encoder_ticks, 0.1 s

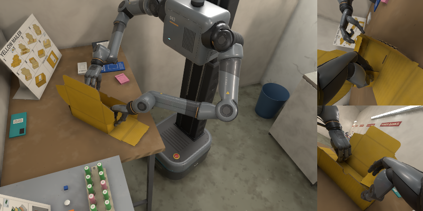R joints 0 70 -37 115 8 -1 50, 523 -204 886, 37 35 -86, 71 49 51, 61, tips 17 8 124, 27 85 125, 6 85 125, -13 40 67. L joints 28 41 -59 109 28 -37 -19, 544 5 832, 52 -2 -86, -14 98 -10, 0, tips 15 -40 122, 24 -54 125, 6 -53 124, -13 -53 120. Torso joints 673. Base. Camera 908 673 1743, -48 -49 -72, -75 66 5
2043,2845,1629,3361,2141,2031,2615,61,17,8,124,27,85,125,6,85,125,-13,40,67,2362,2514,1381,3289,2361,1629,1837,0,15,-40,122,24,-54,125,6,-53,124,-13,-53,120,673,0,0,2048

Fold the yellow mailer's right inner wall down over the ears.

2121,2891,1558,3379,2170,1963,2641,74,17,1,124,28,92,125,6,91,125,-13,41,66,2363,2512,1375,3276,2369,1632,1833,0,21,-66,110,23,-37,116,6,-46,120,-13,-51,119,672,0,0,2048
